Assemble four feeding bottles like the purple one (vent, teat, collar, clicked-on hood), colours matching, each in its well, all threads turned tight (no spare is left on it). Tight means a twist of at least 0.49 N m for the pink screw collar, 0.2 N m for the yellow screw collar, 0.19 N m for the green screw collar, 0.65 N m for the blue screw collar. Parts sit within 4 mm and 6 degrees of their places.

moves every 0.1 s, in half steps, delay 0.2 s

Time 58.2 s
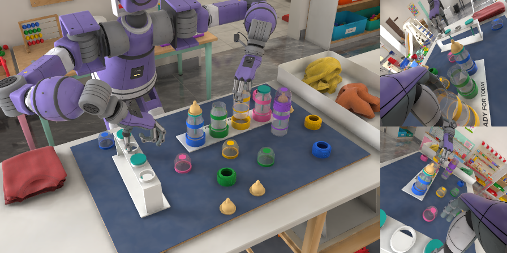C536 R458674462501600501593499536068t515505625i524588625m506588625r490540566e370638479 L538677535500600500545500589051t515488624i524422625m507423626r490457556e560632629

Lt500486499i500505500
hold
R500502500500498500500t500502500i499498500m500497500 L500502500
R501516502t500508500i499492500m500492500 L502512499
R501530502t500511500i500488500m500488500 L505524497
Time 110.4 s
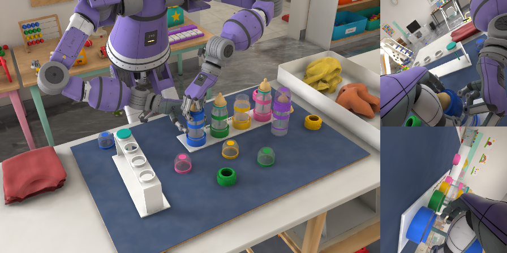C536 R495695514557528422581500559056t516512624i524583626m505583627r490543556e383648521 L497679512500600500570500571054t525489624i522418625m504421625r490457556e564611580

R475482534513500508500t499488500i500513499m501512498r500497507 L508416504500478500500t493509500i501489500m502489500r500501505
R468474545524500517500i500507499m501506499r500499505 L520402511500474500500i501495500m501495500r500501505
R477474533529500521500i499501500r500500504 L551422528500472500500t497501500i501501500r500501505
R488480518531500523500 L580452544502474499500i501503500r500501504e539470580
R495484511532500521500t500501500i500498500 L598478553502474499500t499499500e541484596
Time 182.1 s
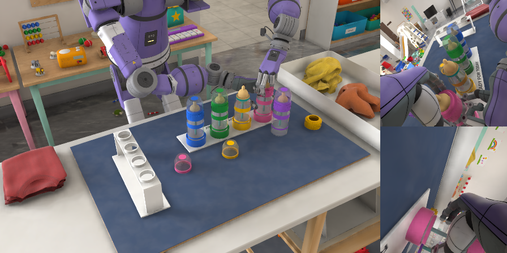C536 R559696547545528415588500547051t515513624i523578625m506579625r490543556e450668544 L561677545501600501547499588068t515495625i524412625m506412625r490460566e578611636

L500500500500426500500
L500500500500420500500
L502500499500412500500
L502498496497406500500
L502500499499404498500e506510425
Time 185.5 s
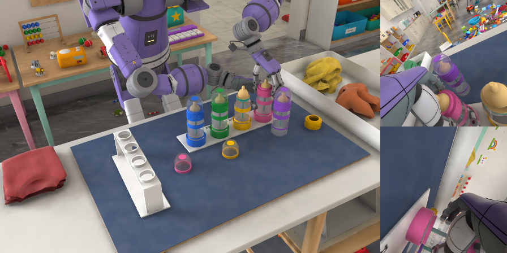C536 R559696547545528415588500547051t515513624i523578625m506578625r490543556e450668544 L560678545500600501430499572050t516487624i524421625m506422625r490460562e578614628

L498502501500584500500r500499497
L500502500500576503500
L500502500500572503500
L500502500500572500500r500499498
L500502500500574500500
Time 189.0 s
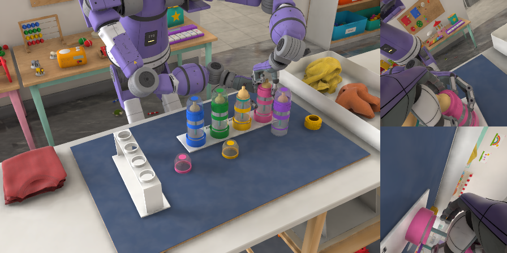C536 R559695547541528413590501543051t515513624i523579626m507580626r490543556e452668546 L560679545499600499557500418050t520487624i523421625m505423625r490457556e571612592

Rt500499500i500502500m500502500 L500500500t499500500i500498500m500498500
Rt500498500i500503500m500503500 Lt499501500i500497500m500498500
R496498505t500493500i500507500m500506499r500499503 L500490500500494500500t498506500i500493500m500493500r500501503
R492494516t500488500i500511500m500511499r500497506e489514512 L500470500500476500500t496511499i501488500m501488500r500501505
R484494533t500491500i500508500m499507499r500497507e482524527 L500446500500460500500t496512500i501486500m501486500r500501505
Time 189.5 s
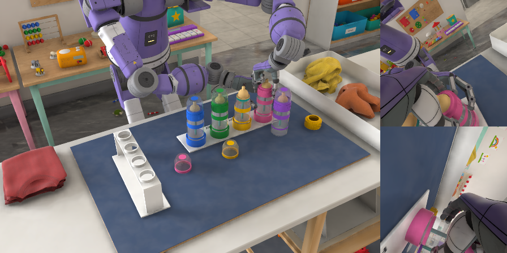C536 R559695548543528414589500545058t515510624i523582626m507583627r490543556e451668546 L560678545500600499556500417056t520490625i523417626m505420625r490457556e571612592

R472494561503500500500t500497500r500499506e483526534 L500422500500446500500t497507500i501492500m501490500r500501505
R452494561r500500504e469524519 L506410498500440500500i500498500r500501505
R423498515503498500500r500500503e437518480 L521414495501438502500t499500500r500501504
R402500469502496499500t500501500i501500500e409510447 L541432488501438502500
R395500452500494500500e395500437 L567466477500436500500
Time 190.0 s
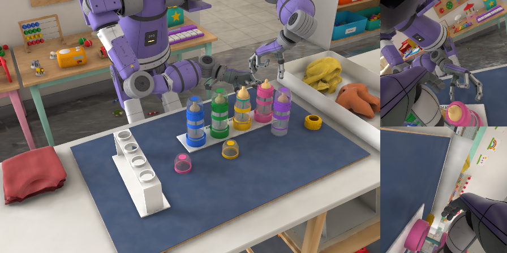C536 R551694559544529415589500546075t515501624i523592626m506591625r490541565e446674551 L561660545500600499586499449083t516502624i524404626m506405625r490459565e574606600

R419502444497494500500e412488445 L586496473500438500500
R478504430e462478456 L594508473500438500500
R524504427496500498500e503478469 L591518473500438500500
R530508442 L585536475500438500500
R519508467 L570556478499440498500
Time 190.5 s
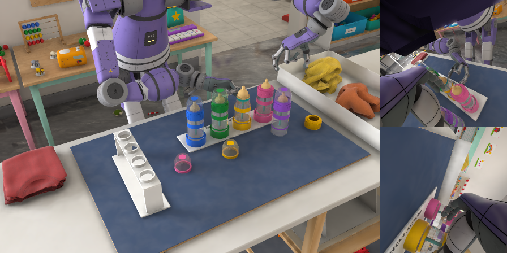C536 R534694544547528417587500549075t515502624i524592626m506591625r490540566e425672537 L582654539499600500600501508083t515502624i523404626m506405625r490460566e575604602

L553576485500438497500
R500500497 L538588488500438497500e509532530
L532594490499436498500e510532539
L529596492499438498500e508536539
L527598493499438498500e506536533
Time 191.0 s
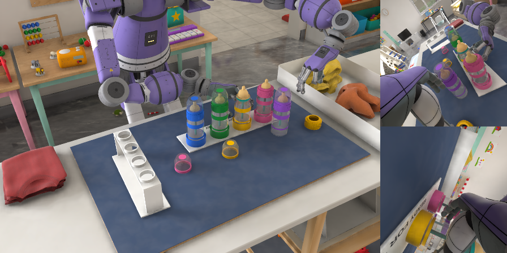C536 R537696538547528416587500549075t515502624i524592626m506591625r490540566e427670534 L597672534500600500578500562083t515502624i523404626m506405625r490460566e575612602

L523594494500438500500
L514578495500438500500
L506556498499448498500
L500530500499472498500
hold
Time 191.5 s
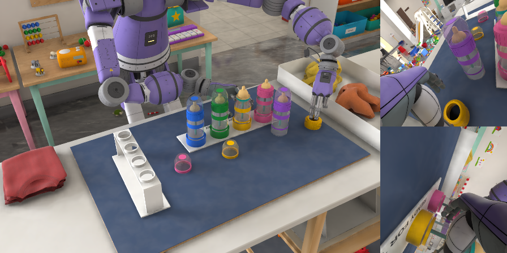C536 R537695538547528416587500549075t515502624i524592626m506591625r490540566e427670534 L603694532499600500530500595083t515502624i523404626m506405625r490460566e576620610

hold
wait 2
R500500503
R498500504
hold
hold
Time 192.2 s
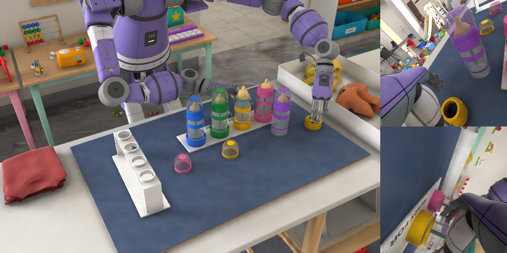C536 R537695538547527416587500549075t515502624i524592626m506591625r490540566e427670534 L603697532500600500524500597083t515502624i523404626m506405625r490460566e577621612

L500526500t500499500m500501500
L502548499502498499500t500493500i500505500m500507500
L502548499t500488500i500511500m500512500
L500530500499500498500t499489500i500511500m500512500
L500514500t499489500i500510500m500512500
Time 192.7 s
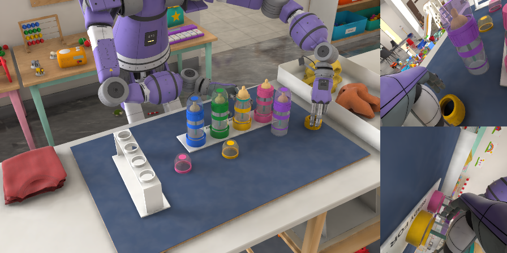C536 R537695538547528416587500549075t515502624i524592626m506591625r490540566e426670535 L603702532500600500523500597079t516500625i523406626m506407625r490460566e576624610

Lt500490500i500511500m500511500
Lt500490500i500511500m500505500
Lt500498500i500499500m500501499
Lt501492499i500499499m500502498r500500498
L500498500t501487498i500501499m500505498r500500497
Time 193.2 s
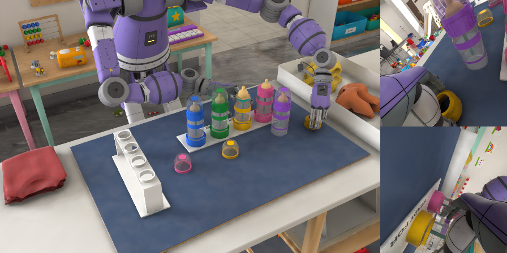C536 R537695538547527416587500549075t515502624i524592626m506591625r490540566e426670535 L604706532500600500523500597053t515489625i524421626m506421626r490460566e575626609

L498478501500502500500t501488499i500504500e506480505
L496452501t500487499i499508500m500510499r500500497
R500498500 L483422500500504500500t500488499r500500497
L471400501i499507499
L464394501501504502500t500486498m500508498r500500497e511438536
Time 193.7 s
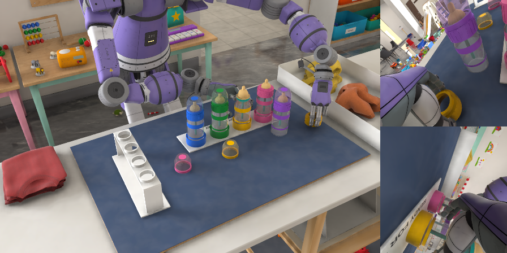C536 R537695538547528416587500549075t515502624i524592626m506591625r490540566e426671535 L603701532501600500524500597052t515487624i524420626m506420625r490460563e576622611

L460390502501506502500
L458394503501506502500
L453394503500504500500i500505499r500499498
L443406503500504500500
L430416501501506502500e499466523
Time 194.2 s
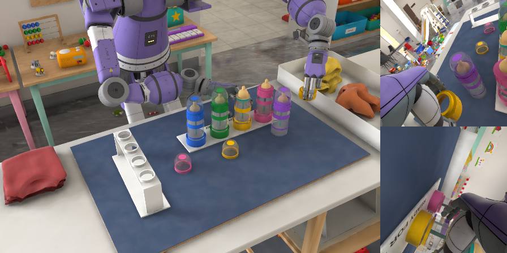C536 R537695538547527416587500549075t515502624i524592626m506591625r490540566e426671534 L593672532501600500528500596051t515488624i523421625m506422625r490460559e579607622

L409450503501506502500r500499499e499476520
L393480504e497488520
L384500506501504502500e499494508
L383504504501506502500r500499499e500494500
L387510503500506503500e499492488
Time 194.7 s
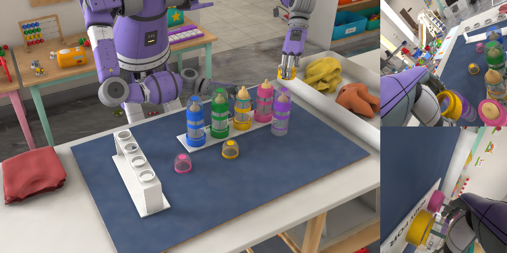C536 R537695538547527416587500549075t515502624i524592626m506591625r490540566e426670535 L572655533501600500532500595051t515488624i524421625m506421625r490458556e578600629

L389516505e499490481
L413524505500504500500
L439532504500506500500
L468524500
hold
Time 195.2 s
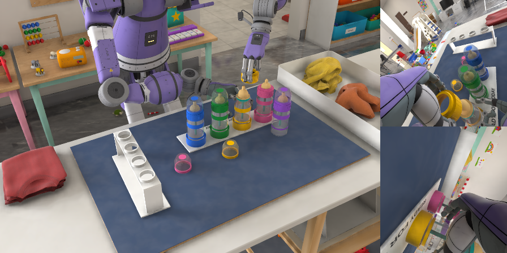C536 R537695538547528416587500549075t515502624i524592626m506591625r490540566e426671534 L542659535501600500536500593051t515488624i524421625m506421625r490457556e578598625

hold
hold
R506500491t500505500i500497500m500495500 L504504495500500503500
R510500483 L506510491
R508500487t500505500i500497500m500495500 L505524494
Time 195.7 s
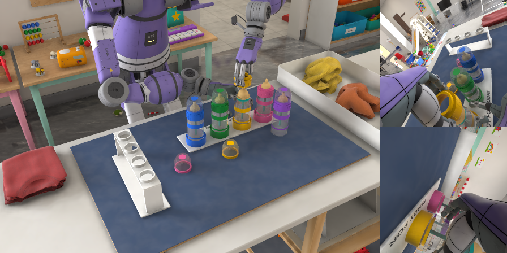C536 R537695538547528416587500549074t515502624i524591626m506591625r490540566e426671534 L538662535500600500538500593051t515488624i524421625m506421625r490457556e578599624

Rt500503500i500497500m500497500 L503538498
Ri500497500 L500544500
Ri500501500 L500544500
Rt500509500i499498500m500495499r500500499 L500542500
Rt501518499i499493500m500491499r500500497 L500532500
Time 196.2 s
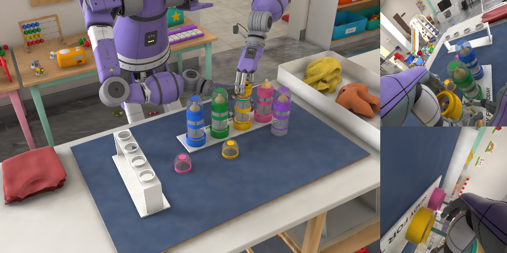C536 R538695536547527416587500549063t515508624i524587626m506585625r490540566e427670534 L539671534499600500538500592051t515488624i524421625m506421625r490457556e578602622

Rt501522497i499489499m500490498 L500526500e500502493
Rt500495500i500500499m500504501r500500501 L500518500
Rt500493500i501503500r500500503 L500508500
Rt500492500i501504500m500505500 L500506500
Rt500496500i500502500m500502500r500500501
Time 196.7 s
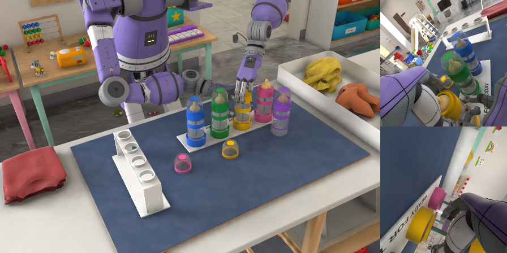C536 R538695536547527416587500549056t515512624i523583625m506583625r490540564e427670534 L539677534500600500538500593052t515488624i524421625m506422625r490457556e578604620

Rt499500500m500499500
Rt500502500m500499500
Ri500499500
Rt500505500i500494500m500495500 L501506502502514499500t502478497i499508500m500510498r500500501
Rt500510500i500489500m500489500 L501506502502540499500t502472495i499511499m500513497
Rt500507500i500493500m500492500 L500506500500558500500e500522490
Rt500507499i500499500m500499499r500500499 L500506500500570500500t501472495i499512499m500514497e499544481
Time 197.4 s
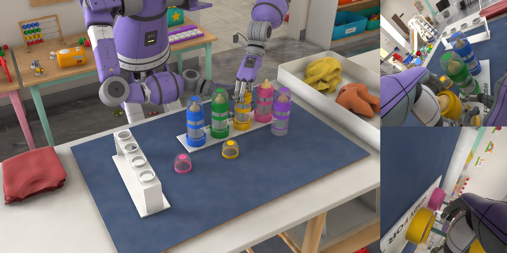C536 R538695536547527416587500549060t515509624i523584625m506584625r490540566e427670534 L539677534500600500542500591051t515488624i524421625m506422625r490457556e578604619

Rt501517498i499494499m500495498r500500497 L500506503501584502500r500500499
Rt502526496i499489499m500490497 L498506501501594502500
Rt502525496r500500497 L498506501501598502500
Rt502527495i499485498m499486497r500500497 L498504501500600500500
L498504501500600500500e472506415
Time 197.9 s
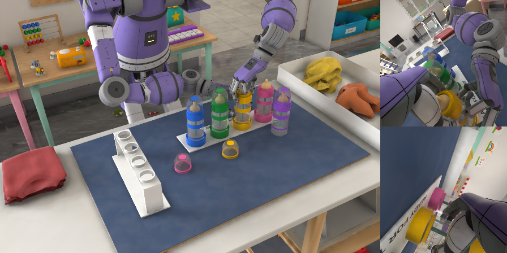C536 R538695536547527416587500549052t515514624i523580625m506580625r490540564e427670534 L539677534500600500590500543050t516487624i524421626m506422625r490457556e577612611

Rr500500497 L498504501502602499500
Ri499486498m500487497 L498504501502602499500
Rr500501497 L500504503502600499500e458492419
L500504503502602499500
L501504502502586499500e466490448
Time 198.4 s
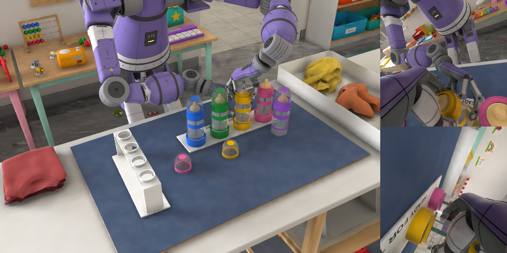C536 R538695536547528416587500549051t515514624i523579625m506579625r490540559e427670534 L539678534500600500588500453050t516487624i524421626m506422625r490457556e569614589

Rr500501498 L501504502502544499500
L501502502500516500500
hold
hold
L500502500t500483498i499508499m500509498
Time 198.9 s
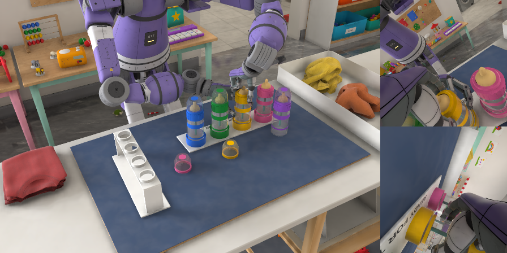C536 R538695536547527416587500549051t515514624i524579625m506580625r490542556e427670534 L539678534500600500548500412050t516487624i524421626m506422625r490457555e563612578

Lt500497500i500501500m500502500
L501500502t500501500i500499500m500499500
L500498500500492500500t500501500i500498500m500498500
L500500500500456500500t500501500i500498500m500498500
L500500500500418500500t500502500i500497500m500498500e530504543
L501500502500402500500t500506500i500493500m500493500r500501503
L502498499500398500500m500493500r500501505e540500574
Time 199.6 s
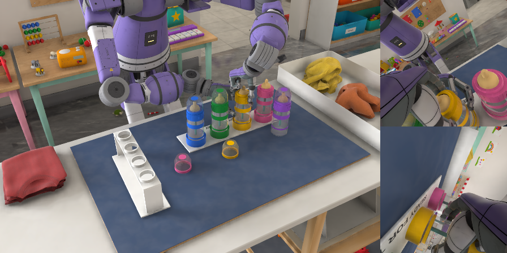C536 R538695536547528416587500549051t515514624i524579625m506580625r490542556e427670534 L539678534501600500560500420056t515490624i524419626m506419625r490457555e564613580

L500498500500398503500r500501506
L502498499500396503500t500501500r500501506e536492590
L502500499498396501500r500501505
L500498500498400501500r500501504
L500498500498406501500e515480570
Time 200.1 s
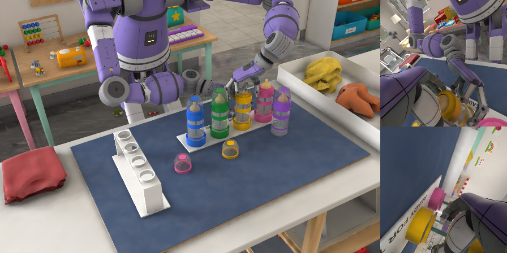C536 R538695536547528416587500549051t515514624i524579625m506580625r490542556e427670534 L539678534501600501600499503068t515495624i524412626m506412625r490459562e574612600

L501500502500414500500
L500498500498422501500e504470537
L500498500498432501500
L498498501498436501500e499476513
L498502501500438500500
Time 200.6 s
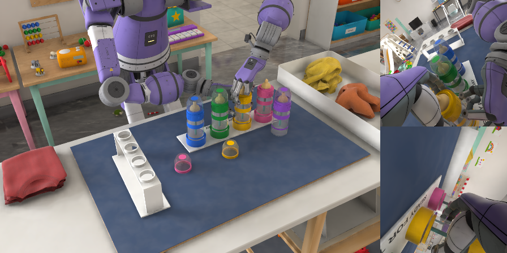C536 R538695536547527416587500549051t515514625i524579625m506580625r490542556e427670534 L539678534500600501563499577068t515495624i524412626m506412625r490460566e578606617

L500500500500434500500
L501500502500428500500
L502500499500422500500
L502500499500410500500e496514456
L502500499498400501500
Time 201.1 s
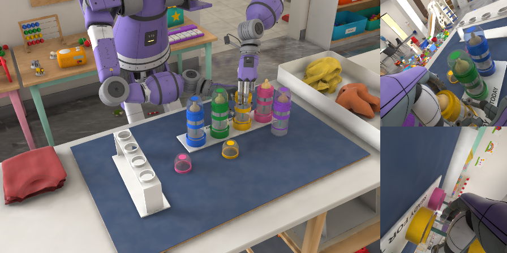C536 R538695536547528416587500549051t515514625i524579625m506580625r490542556e427670534 L539678534500600501506499600068t515495624i524412626m506412625r490460566e578606619

L500498497499398498500e482514412
L502500499500398497500
L500500500502398499500e467514401
L498502501502412499500
L500500500502454499500
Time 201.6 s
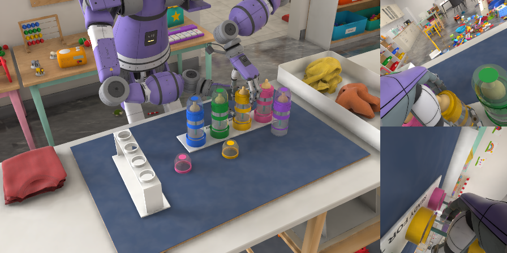C536 R538695536547527416587500549051t515514625i524579625m506580625r490542556e427669534 L540677534500600499425500567068t515495624i524412626m506412625r490460566e575610601

hold
hold
hold
L499502498t500496500i500503500m500504500
L499504498t500490500i500509500m500510500
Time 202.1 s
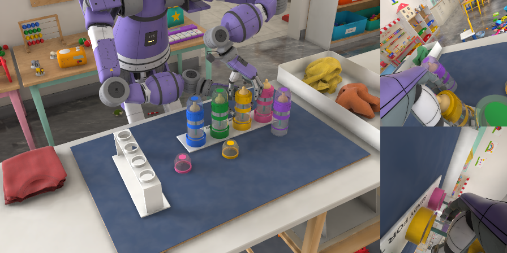C536 R538695536547527416587500549051t515513624i524579625m506580625r490542556e427670534 L540677534500600499405500531068t515495624i524412626m506412625r490460566e571612591

L500504500t500488500i500511500m500512500
L500504500500506500500t500489500i500511500m500512500
L502504499500542500500t500498500i500501500m500501500
L499502498500582500500t500487498i499504499m500505498r500500498e528482568
L498502501500600500500t501476496i499509498m500509497r500500497
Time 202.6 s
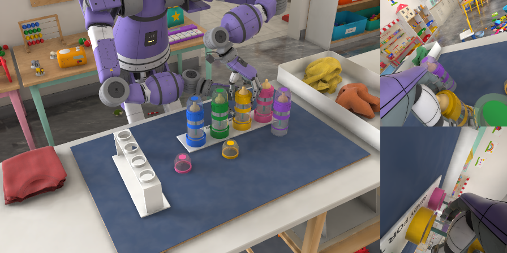C536 R538695536547528416587500549051t515513625i524579625m506579625r490542556e427670534 L539678534500600500406500533052t515488625i524421626m506421626r490460566e571613591

L500502500500604500500t501473495i499511498m500511497e528480595
L500502500498606501500t501473495i499514498m500514497r500500497
L498500501500604503500r500500497
L498500501500590503500e504474544
L499502498498578501500r500500497
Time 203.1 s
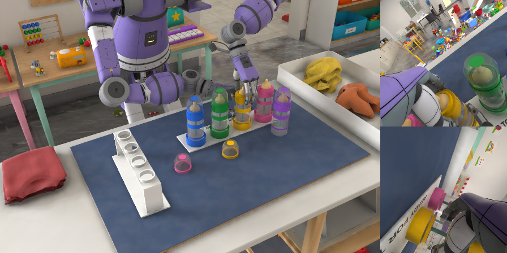C536 R538695536547528416587500549051t515513625i524579625m506579625r490542556e427670534 L539678534500600500466500594050t515487624i524421625m506421625r490460563e578608613

L500502500500568500500
L500500500500566500500
L502500499500562500500r500499498
L500500500500560500500
L500500500500564500500
